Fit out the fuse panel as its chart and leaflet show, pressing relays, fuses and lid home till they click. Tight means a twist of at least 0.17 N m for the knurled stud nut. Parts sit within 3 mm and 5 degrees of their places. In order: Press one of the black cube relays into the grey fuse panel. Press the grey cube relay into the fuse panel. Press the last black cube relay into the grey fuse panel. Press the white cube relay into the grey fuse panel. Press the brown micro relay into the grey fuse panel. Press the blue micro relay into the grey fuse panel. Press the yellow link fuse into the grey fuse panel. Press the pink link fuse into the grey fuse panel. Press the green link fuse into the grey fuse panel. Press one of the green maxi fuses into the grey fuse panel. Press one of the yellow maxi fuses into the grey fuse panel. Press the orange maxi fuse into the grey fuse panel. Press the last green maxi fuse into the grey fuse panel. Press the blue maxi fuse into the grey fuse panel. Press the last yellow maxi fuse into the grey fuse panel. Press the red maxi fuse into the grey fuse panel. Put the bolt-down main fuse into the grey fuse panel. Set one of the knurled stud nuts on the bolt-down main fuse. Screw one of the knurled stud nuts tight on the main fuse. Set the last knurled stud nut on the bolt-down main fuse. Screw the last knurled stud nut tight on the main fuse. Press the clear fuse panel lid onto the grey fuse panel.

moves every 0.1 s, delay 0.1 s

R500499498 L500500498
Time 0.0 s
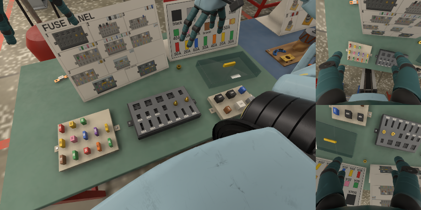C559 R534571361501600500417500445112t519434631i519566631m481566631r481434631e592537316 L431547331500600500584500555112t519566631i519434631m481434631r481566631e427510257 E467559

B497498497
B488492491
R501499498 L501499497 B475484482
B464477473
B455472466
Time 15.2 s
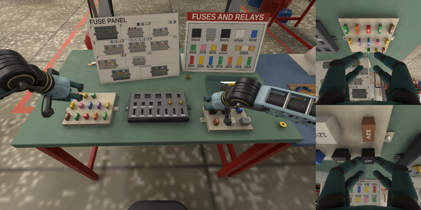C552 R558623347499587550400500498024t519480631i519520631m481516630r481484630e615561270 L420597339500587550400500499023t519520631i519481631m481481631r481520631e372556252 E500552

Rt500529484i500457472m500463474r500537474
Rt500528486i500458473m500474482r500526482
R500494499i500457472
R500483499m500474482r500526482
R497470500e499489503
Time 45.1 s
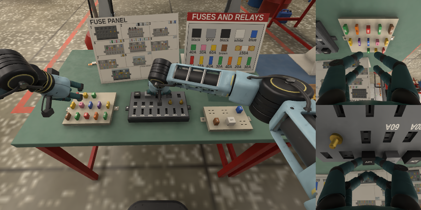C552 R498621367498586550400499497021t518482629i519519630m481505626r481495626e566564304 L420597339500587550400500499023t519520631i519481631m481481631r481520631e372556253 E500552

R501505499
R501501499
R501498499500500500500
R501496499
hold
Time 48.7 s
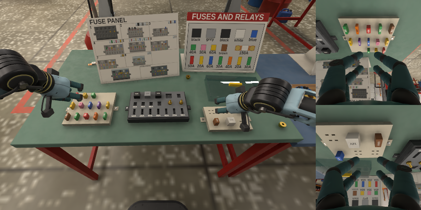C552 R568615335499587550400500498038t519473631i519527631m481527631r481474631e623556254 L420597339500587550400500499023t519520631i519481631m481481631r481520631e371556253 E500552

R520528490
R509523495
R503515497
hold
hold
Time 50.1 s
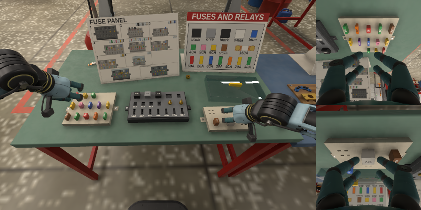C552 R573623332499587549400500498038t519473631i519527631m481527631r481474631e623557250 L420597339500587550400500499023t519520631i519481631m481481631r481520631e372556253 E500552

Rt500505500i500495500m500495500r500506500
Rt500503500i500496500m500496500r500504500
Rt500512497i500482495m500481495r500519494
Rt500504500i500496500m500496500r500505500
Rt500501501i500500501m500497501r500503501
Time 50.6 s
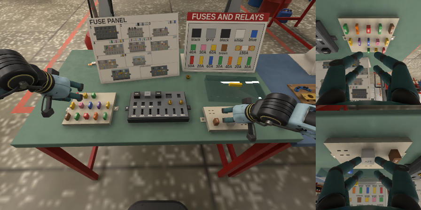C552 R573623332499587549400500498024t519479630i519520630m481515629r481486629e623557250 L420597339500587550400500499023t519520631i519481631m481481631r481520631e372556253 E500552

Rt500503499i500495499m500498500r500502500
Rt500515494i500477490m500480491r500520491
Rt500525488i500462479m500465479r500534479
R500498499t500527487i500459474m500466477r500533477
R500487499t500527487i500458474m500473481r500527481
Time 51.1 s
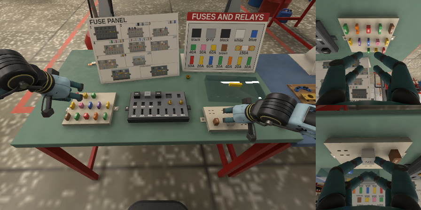C552 R573623332499587549400500498021t519481629i519519630m481505626r481495626e623557250 L420597339500587550400500499023t519520631i519481631m481481631r481520631e372556253 E500552

R499475499
R493462503
R484457508
R467465517e492495536
R453480526500499501500
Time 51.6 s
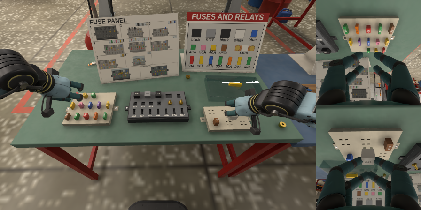C552 R568610335499587550400500498021t519481630i519518630m481505626r481496626e623555253 L420597339499587550400500499023t519520631i519481631m481481631r481520631e372556253 E500552

R443492532
R438497535500500501500
R436498534
R435499534501500502500
R436499534
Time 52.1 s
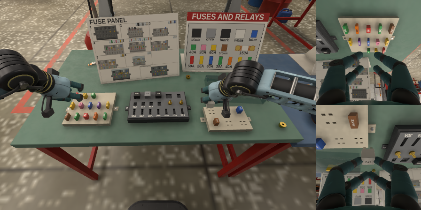C552 R545609348498587549400499498021t519481630i519518630m481505626r481496626e610556279 L420597339499587550400500499023t519520631i519481631m481481631r481520631e372556252 E500552

R436500534e448501550
R436500534
R437500534501499502500
R441503532
R447508528
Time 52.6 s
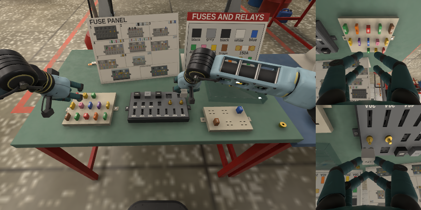C552 R520609362497587549400498497021t519481630i519518630m481505626r481496626e589557296 L420597339499587550400500499023t519520631i519481631m481481631r481520631e372556252 E500552

R463516519
R480521510501500501500
R493518503
hold
hold
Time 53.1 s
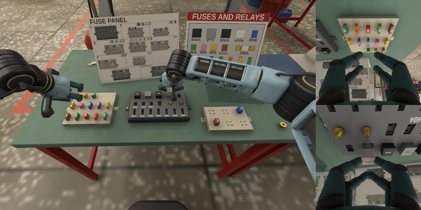C552 R510615367496587549400497497021t519481630i519518630m481505626r481496626e579560300 L420597338500587550400500499023t519520631i519481631m481481631r481520631e372556252 E500552

Ri500459473
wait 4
R502500499
hold
R502500499
R502499499
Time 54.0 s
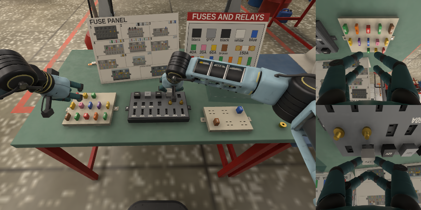C552 R511616367496587549400497497021t519481630i519518630m481505626r481496626e579561300 L420597338500587550400500499023t519520631i519481631m481481631r481520631e372556252 E500552

hold
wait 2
R500501499500501499500
R499503499500502498500
R499505499
R500506499
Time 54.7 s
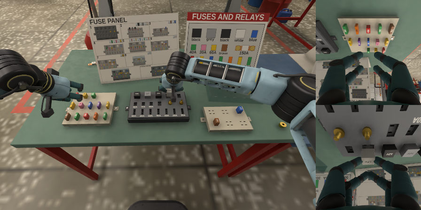C552 R510616367498587549400498499021t519481630i519518630m481505626r481496626e578561301 L420597338500587550400500499023t519520631i519481631m481481631r481520631e372556252 E500552

R500507498
R501508498
R501507498i500459472
R501504499
hold
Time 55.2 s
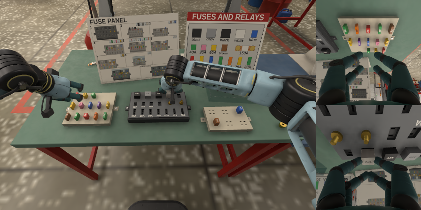C552 R510619367498587549400498499021t518481630i519518630m481505626r481496626e577562301 L420597339500587550400500499023t519520631i519481631m481481631r481520631e372556252 E500552

hold
R501505499
R501508499
R501510499
R502512500
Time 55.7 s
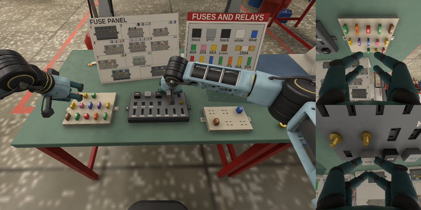C552 R510620367498587549400498499021t518481629i519518630m481505626r481496626e577563301 L420597339500587550400500499023t519520631i519481631m481481631r481520631e372556253 E500552

R502512500
R502513500
Rt501528486i500460474
hold
R501504499
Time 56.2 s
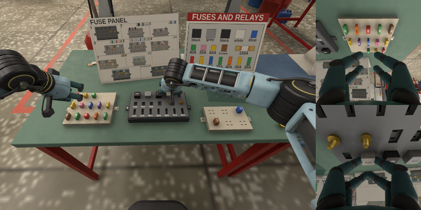C552 R510621368498587549400498499021t518481629i519518630m481505626r481496626e577563301 L420597339500587550400500499023t519520631i519481631m481481631r481520631e372556253 E500552

R501501499
R501498499
R501496499
hold
R501496498
hold
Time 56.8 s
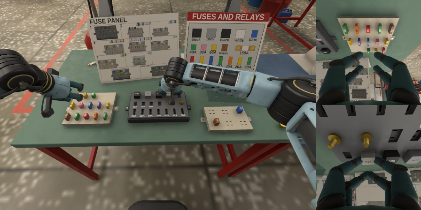C552 R510621367498587549400498499021t519481629i519518630m481505626r481496626e577563300 L420597338500587550400500499023t519520631i519481631m481481631r481520631e372556252 E500552

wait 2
Rt500515495i500477490m500485492r500514492
Rt499500500i500499500m500499500r500499500
Rt500498500i500502500m500502500r500498500
Rt500496500i500504500m500504500r500496500
Rm500504500r500497500
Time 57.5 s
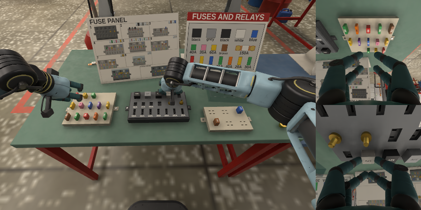C552 R510620367498587550400498499027t519478630i519521631m481508627r481493627e577563301 L420597338500587550400500499023t519520631i519481631m481481631r481520631e372556252 E500552

hold
Rm500509502r500490502
Ri500502500m500511503r500488503
Rt500499500m500512503r500488503
Rt500499501m500509503r500491503
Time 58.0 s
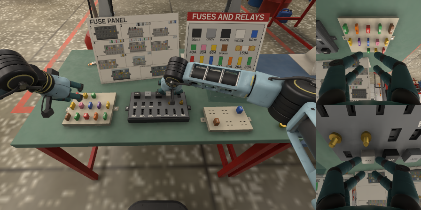C552 R510620367498587549400498499032t519476630i519524631m481519629r481481629e577563301 L420597338500587550400500499023t519520631i519481631m481481631r481520631e372556252 E500552

hold
Rm500503501
R502494499r500498500e500494501
R504484498m500501500
R512479491m500501500r500499500
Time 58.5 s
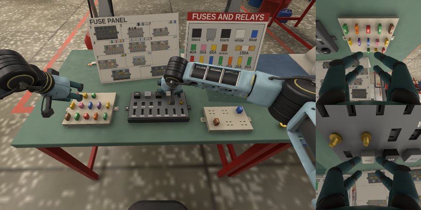C552 R511619367498587549400498499033t519475631i519525631m481524631r481476631e577561301 L420597338500587550400500499023t519520631i519481631m481481631r481520631e372556252 E500552

R526480480
R540487470500500499500
R550493463
R554497460
R555499458499499499500
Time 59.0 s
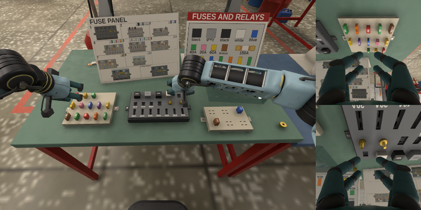C552 R525613356499587550400499499033t519475631i519525631m481525631r481475631e593559294 L420597339500587550400500499023t519520631i519481631m481481631r481520631e372556252 E500552

R556500458e550495459
R556500458e549495453
R556500458e546494448
R556500458e542495443
R551506461500500499500e535495445
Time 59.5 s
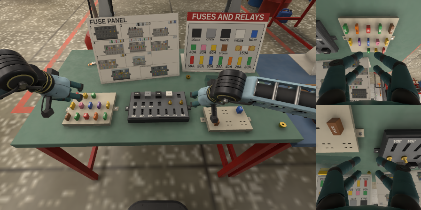C552 R546613341498587550400500498033t519475631i519525631m481525631r481475631e613557275 L420597339500587550400500499023t519520631i519481631m481481631r481520631e372556252 E500552

R542516467
R530525476
R517528486
R508524494
hold
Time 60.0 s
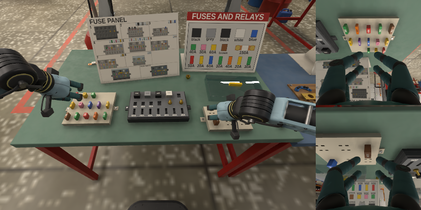C552 R558622332499587550400500498033t519475631i519525631m481525631r481475631e620557262 L420596339500587550400500499023t519520631i519481631m481481631r481520631e372556253 E500552

hold
hold
hold
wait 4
R499500499
hold
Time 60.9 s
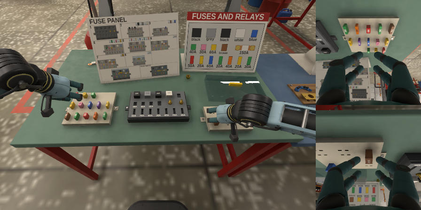C552 R558623332499587550400500498033t519475631i519525631m481525631r481475631e620558262 L420596339500587550400500499023t519520631i519481631m481481631r481520631e372556253 E500552

hold
hold
Rt500505500i500496500m500495500r500504500
R500499499
Rt500505500i500496500r500505500
Rt500505500i500496500m500495500r500504500
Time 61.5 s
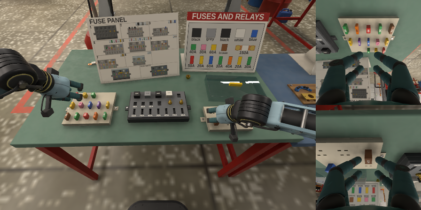C552 R558623332499587550400500498026t519479631i519522631m481521631r481478631e620558262 L420596339500587550400500499023t519520631i519481631m481481631r481520631e372556253 E500552

Rt500505500i500496500m500496500r500504500
Rt500505500i500496500m500496500r500504500
Rt500505500i500496500m500496500r500504500
Rt500505500i500496500m500496500r500504500
Rt500504500i500496500m500496500r500504500
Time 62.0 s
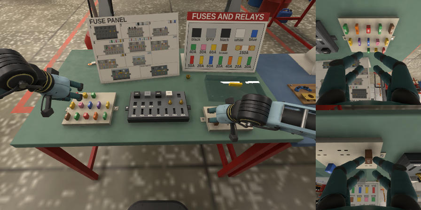C552 R558623332499587550400500498014t519486631i519517631m481516631r481484631e620558262 L420596339500587550400500499023t519520631i519481631m481481631r481520631e372556253 E500552

Rt499500500i500501500m500496500r500504500
Rm500496500r500504500
Rt500507497i500490497m500492497r500508497
Rt500519491i500473487m500477487r500523487
Rt500527484i500461475m500466476r500534476
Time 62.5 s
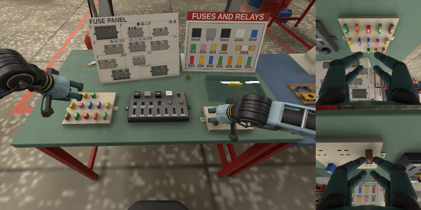C552 R558623332499587550400500498011t518488631i519516631m481508630r481491630e620558262 L420596339500587550400500499023t519520631i519481631m481481631r481520631e372556253 E500552

R500498499t500528483i500460472m500469476r500531476
R500489499t500526484i500460473m500471478r500529478
R499477499i500460472m500471477
R496464501r500530477
R489457503i500459471m500470477
